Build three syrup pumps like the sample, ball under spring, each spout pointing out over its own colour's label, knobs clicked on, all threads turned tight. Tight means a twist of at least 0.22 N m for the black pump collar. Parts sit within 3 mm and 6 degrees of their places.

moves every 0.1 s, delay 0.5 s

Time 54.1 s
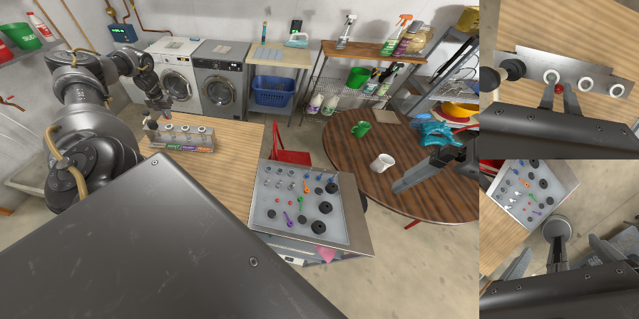C553 R575561269500600500574500433110e591467208 L403638422502599514599499489017e398551354 E542553

hold
hold
hold
hold
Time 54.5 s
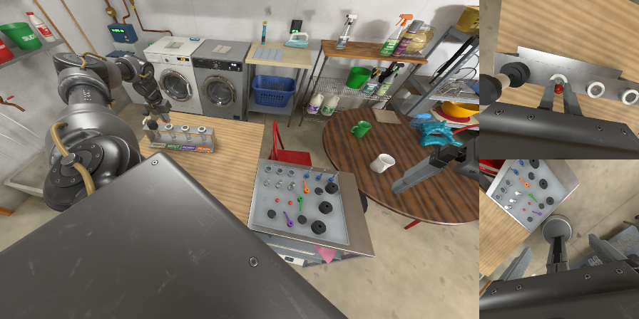C553 R575561269500600500574500433110e591467208 L401643422502599514599500489017e399553355 E542553

L501499500
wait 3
L500504500
L500507500
L500508500
L500506499
L500503499
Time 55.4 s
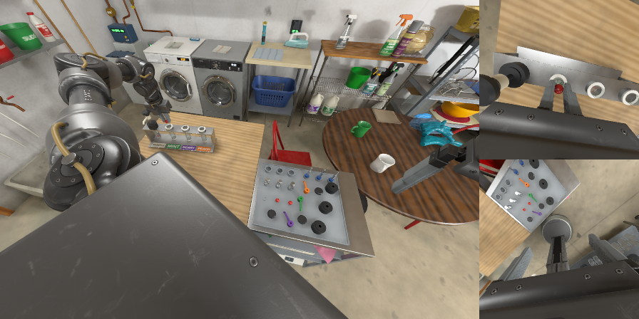C553 R575561269500600500574500433110e591467208 L401643422502599514599500489017e399553355 E542553

L500501499
hold
hold
L501500500500500500511
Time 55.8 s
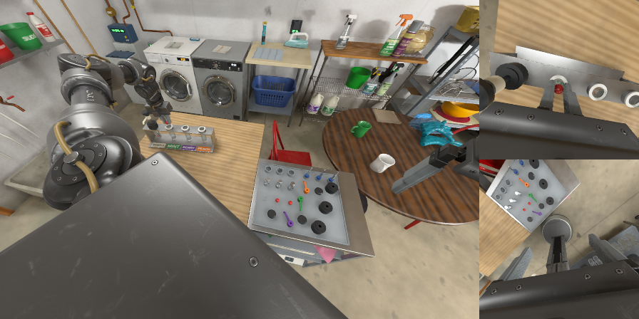C553 R575561269500600500574500433110e591467208 L401646422502599514599500489017e400554355 E542553

hold
hold
hold
hold
hold
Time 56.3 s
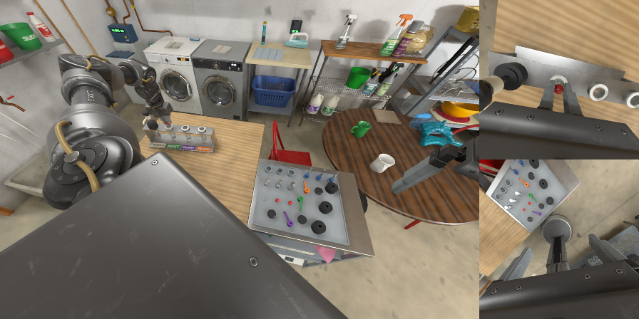C553 R575561269500600500574500433110e591467208 L401647422502599514599500489021e400554355 E542553

hold
hold
hold
L503493498500500500505
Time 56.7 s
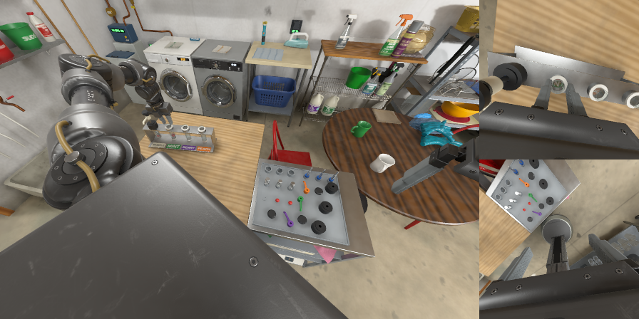C553 R575561269500600500574500433110e591467208 L402647422502599514599500489028e400554355 E542553

L508487495
L523486488
L538490480499500500500
L551495475498500500500
L556500472
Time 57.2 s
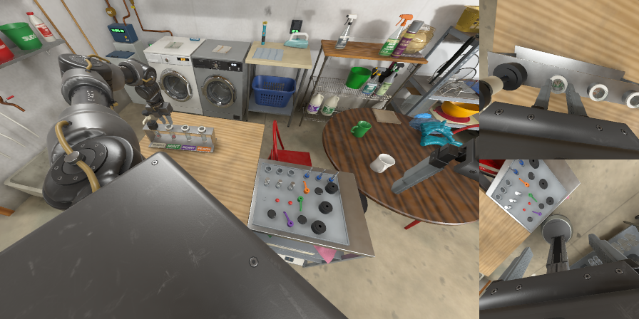C553 R575561269500600500574500433110e591467208 L402647422502599514599500489028e399553355 E542553

L559504470498500500500
L559506469498500500500
L558506469498500500500
L558506468498500500500
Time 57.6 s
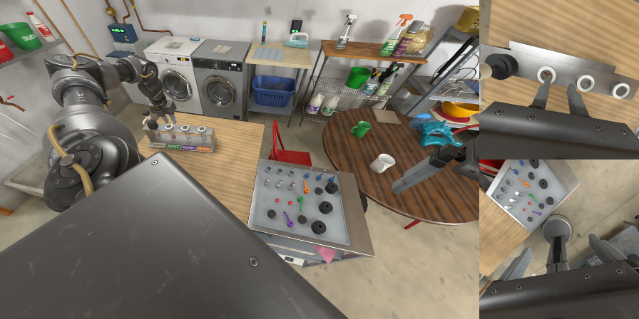C553 R575561269500600500574500433110e591467208 L413642416502599513599500489033e396552352 E542553

L557506467498500500500
L558506466498500500500e532498520
L556506465498500500500e535497520
L556506465498500499500e540500519
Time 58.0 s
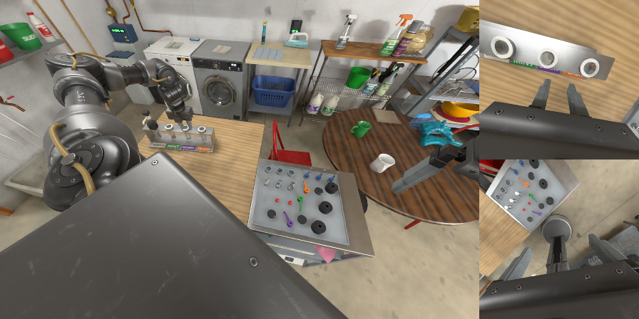C553 R575561269500600500574500433110e591467208 L438643403501599511599500489033e400552355 E542553

L555506464498500500500e545501519
L554506463498500500500e548503517
L553506462498500500500e552503515
L553506461498500500500
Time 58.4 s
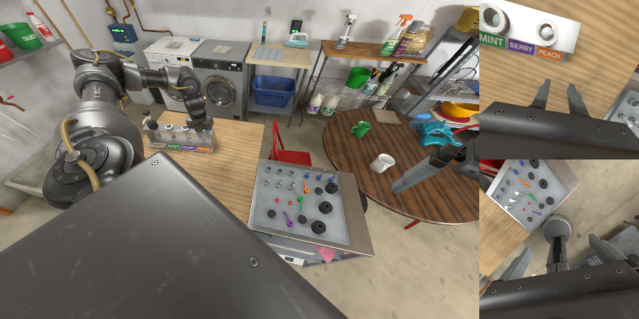C553 R575561269500600500574500433110e591467208 L462646390500600509599501489033e413552363 E542553

L553506460498500500500
L552507459
L550508459498500500500
L550509459e562508496
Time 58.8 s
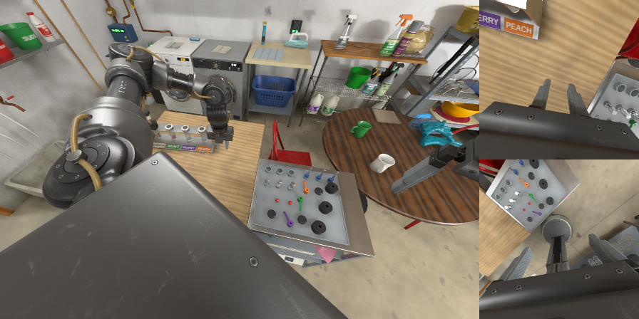C553 R575561269500600500574500433110e591467208 L485649374500600507599500489033e434553370 E542553

L550512458498500500500e564510491
L549514458e562515486
L545516460498500500500e555517483
L541517463
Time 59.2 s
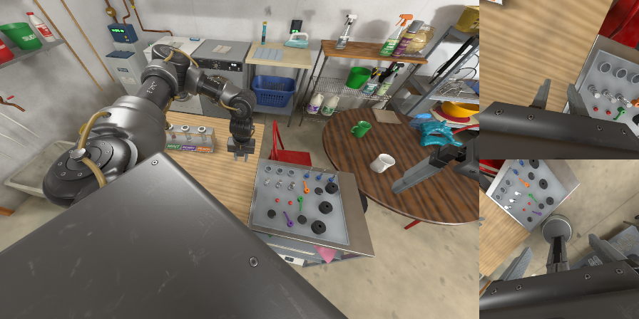C553 R575561269500600500574500433110e591467208 L507651357500600505599501489033e459556372 E542553

L534519469
L528521475499501499500
L521524482
L515525487499500499500
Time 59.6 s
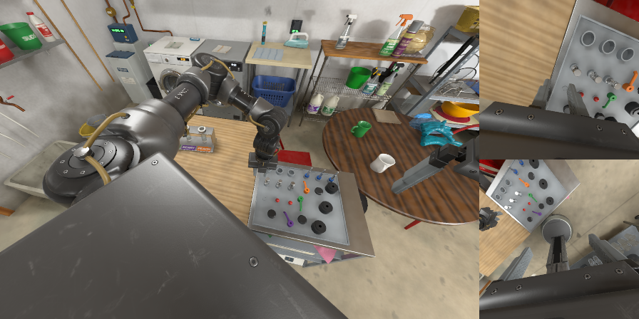C553 R575561269500600500574500433110e591467208 L527657340500600502599501489033e485562367 E542553

L508523492
L503519497
L500513499500500500500
L500506500
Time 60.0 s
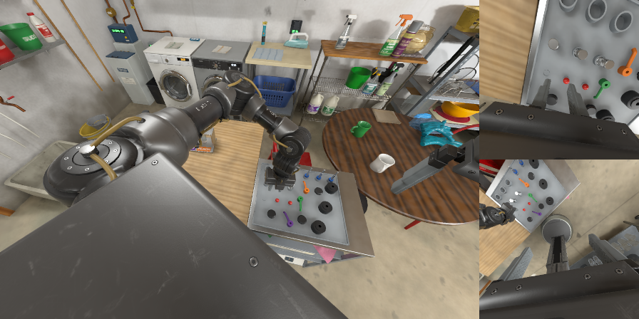C553 R575561269500600500574500433110e591467208 L541666327500600501599500488033e499570359 E542553

L500502500
hold
hold
hold
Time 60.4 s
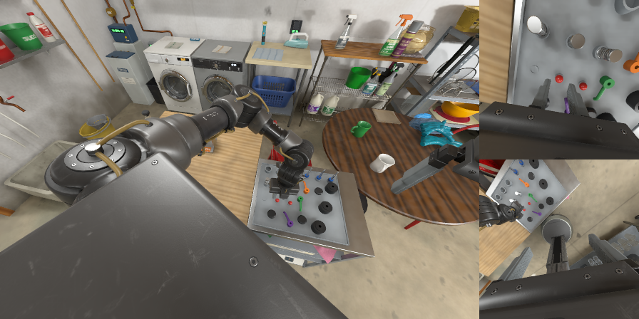C553 R575561269500600500574500433110e591467208 L544675325500600500599500489033e502577356 E542553

hold
L499500500
hold
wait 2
L499507500
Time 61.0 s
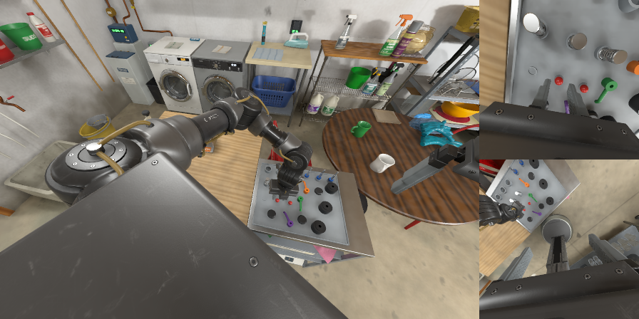C553 R575561269500600500574500433110e591467208 L544676324500600500599500489033e502577356 E542553

L499514500
L499516500
L501513500
L500508499
hold
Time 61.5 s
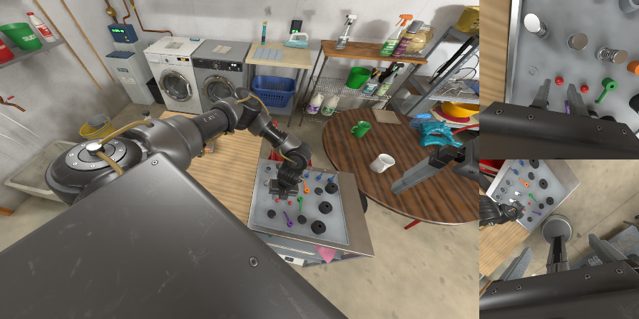C553 R575561269500600500574500433110e591467208 L544677325500600500599500489033e501578356 E542553

L500500500
L500500501500500500481
hold
hold
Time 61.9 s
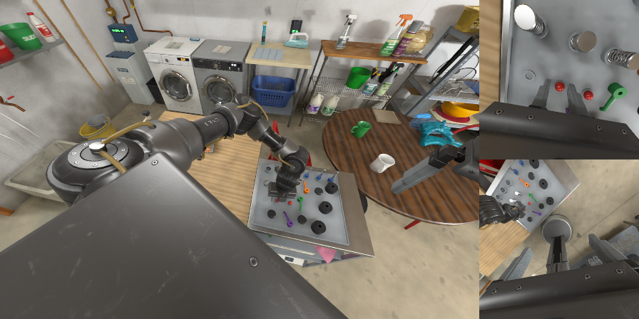C553 R575561269500600500574500433110e591467208 L544682324500600500599500489033e501581354 E542553

hold
hold
L500499499500500500496
hold
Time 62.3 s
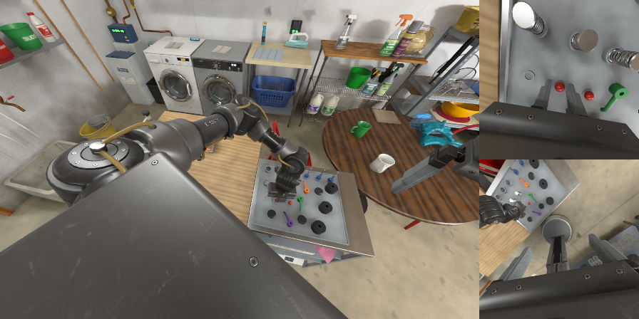C553 R575561269500600500574500433110e591467208 L544682325500600500599500489018e501582355 E542553

L500500500
hold
L500499500500500500505
L499492500
L498483502e499486506
L491476507e492479512
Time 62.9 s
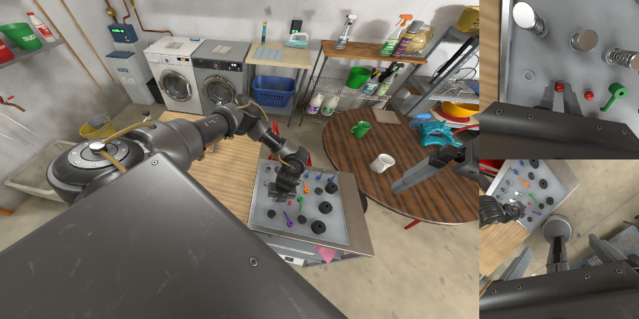C553 R575561269500600500574500433110e591467208 L544682325500600500599500489017e501581354 E542553

L482473513
L471472522
L463473529
L456476534
L452478537
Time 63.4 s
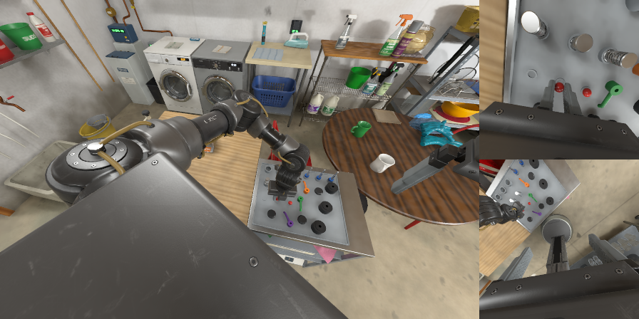C553 R575561269500600500574500433110e591467208 L542676326500600500599500489017e500576357 E542553

L451480538
L451482538e440480512
L450483538e440480507
L451484538e439481503
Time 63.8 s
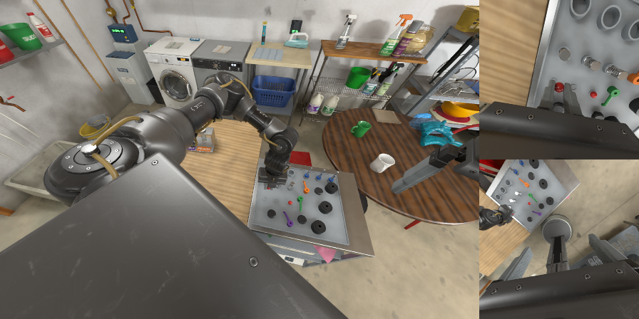C553 R575561269500600500574500433110e591467208 L528665337500600500599500489017e483567367 E542553

L450484539
L451484538
L451484539
L451485538
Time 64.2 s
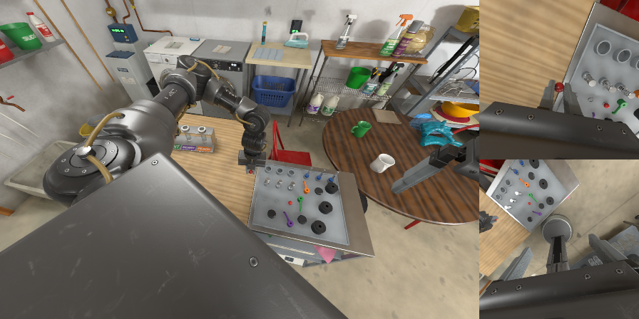C553 R575561269500600500574500433110e591467208 L507657353500600500599500489017e457559372 E542553

L451484538e455488487
L450483539
L451484539
L450485538
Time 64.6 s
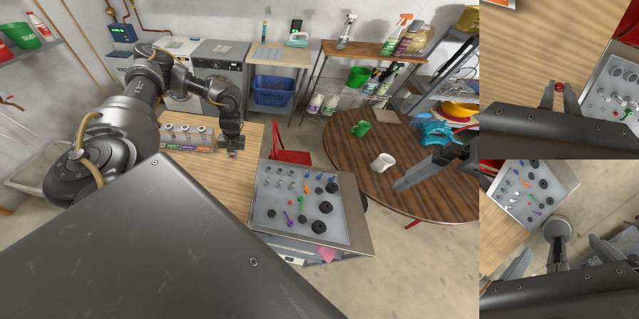C553 R575560269500600500574500433110e591467207 L487649370500600500599500489017e433552370 E542553

L451484539
L450485539
L450487539
L451490538
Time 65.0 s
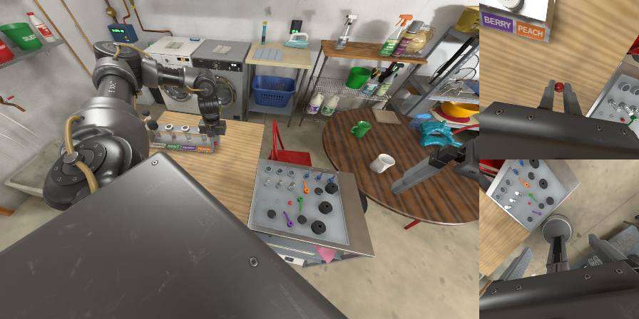C553 R575561269500600500574500433110e591467208 L466644386500600499599500489017e415550364 E542553

L457494535
L462499531e507497505
L469507525
L478512519
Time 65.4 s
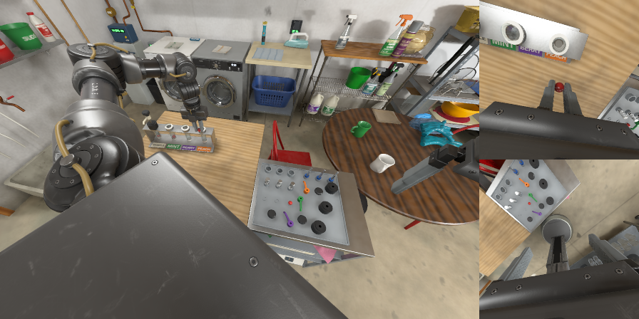C553 R575561269500600500574500433110e591467208 L444637402501600499599499489017e407549360 E542553

L487517511
L496516505
L499512501
L501506500
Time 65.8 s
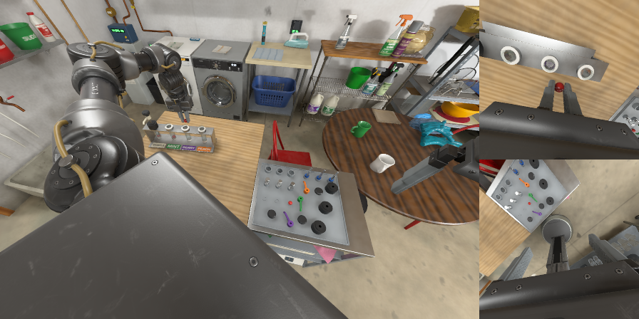C553 R575561269500600500574500433110e591467208 L428637415501600499599499489017e409549361 E542553

hold
hold
hold
hold
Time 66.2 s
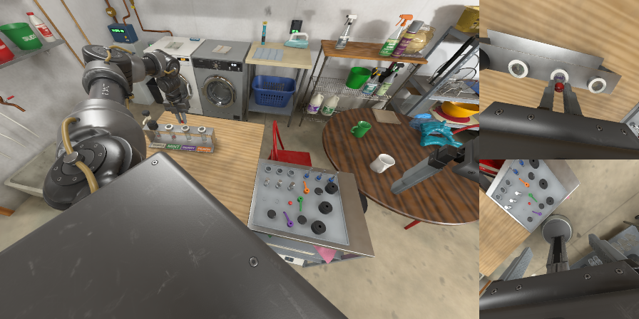C553 R575561269500600500574500433110e591467208 L424643418500600500599500489017e412552363 E542553

L500504500
L500508500
L500509500
L500507500
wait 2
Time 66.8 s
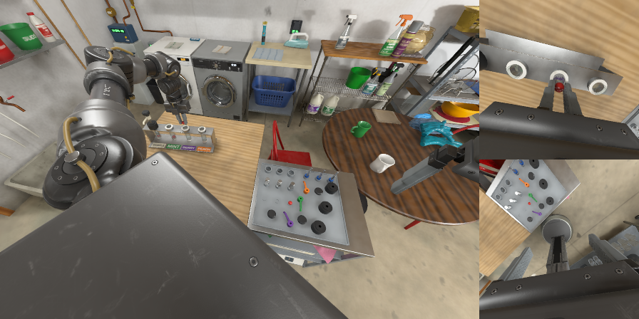C553 R575561269500600500574500433110e591467208 L424644418500600500599500489017e413552363 E542553

hold
L500500500500500500511
hold
hold
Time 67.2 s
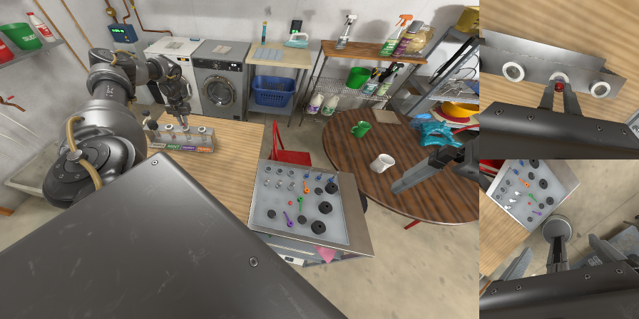C553 R575561269500600500574500433110e591467208 L424648418500600500599500489017e413554363 E542553

hold
hold
hold
hold
hold
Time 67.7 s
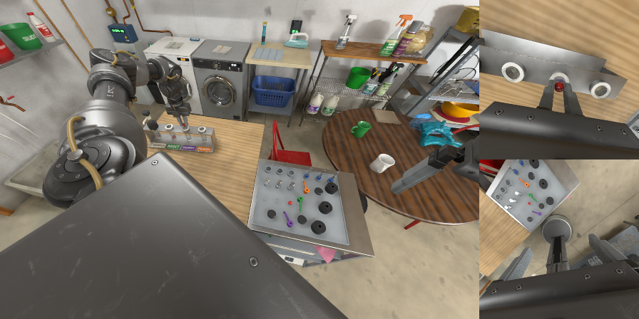C553 R575561269500600500574500433110e591467208 L425648419500600500599500489028e414554363 E542553

hold
L503493497500500500505
L508487493
L523486483
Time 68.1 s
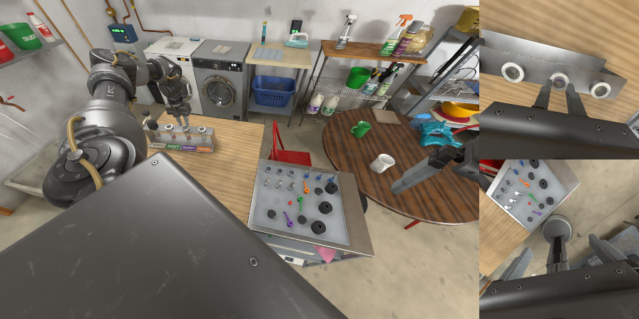C553 R575561269500600500574500433110e591467208 L424648419500600500599500489028e414554363 E542553

L537490473
L547496466
L553501462
L555504461e507497505
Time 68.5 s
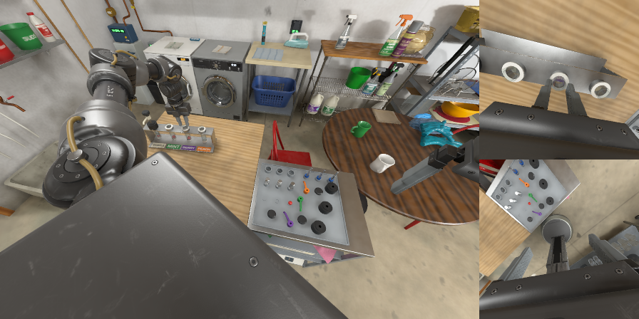C553 R575561269500600500574500433110e591467208 L425646418500600500599500489032e412552362 E542553

L555506461e516497508
L555506460
L555506460
L555506460
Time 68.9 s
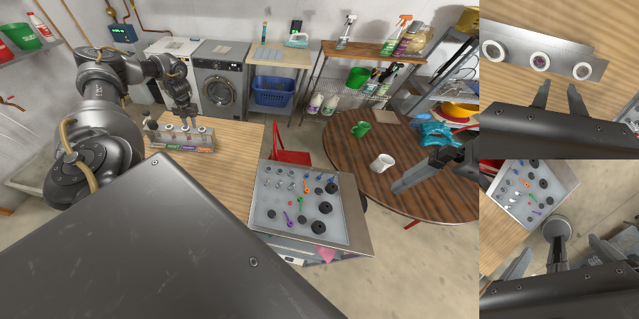C553 R575561269500600500574500433110e591467208 L441643406500600500599500489033e409551361 E542553

L555507460
L555507461e545502514
L554507461e552502514
L554506461
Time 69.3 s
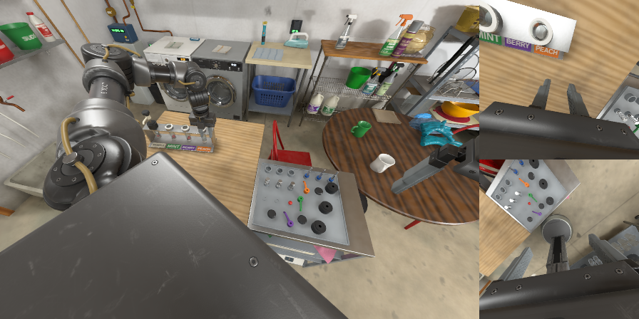C553 R575561269500600500574500433110e591467208 L464644390500600500599500489033e417551365 E542553

L555506460
L554506461
L555506460
L554508461e565507494
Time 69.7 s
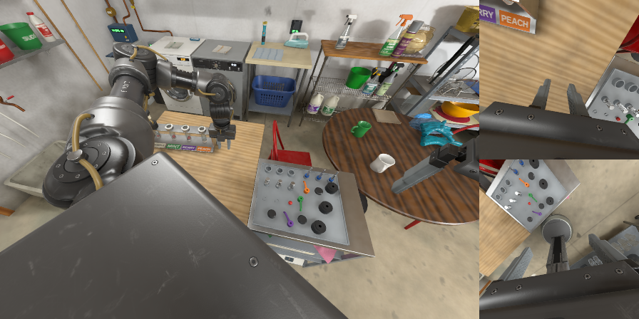C553 R575561269500600500574500433110e591467208 L487647373500600500599500489033e436552371 E542553

L554509461
L554510462
L554513461
L551516462
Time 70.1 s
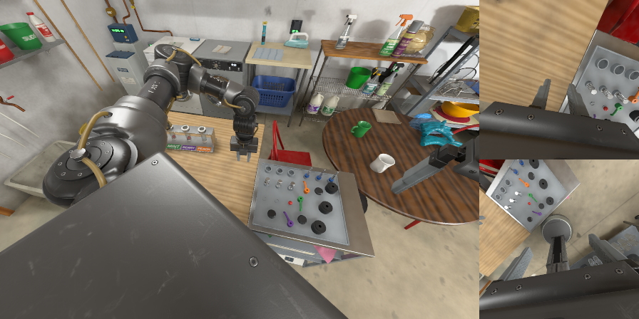C553 R575561269500600500574500433110e591467208 L510650357500600500599500489033e462556372 E542553

L548518465
L542520470
L534522476e535514475
L525524482
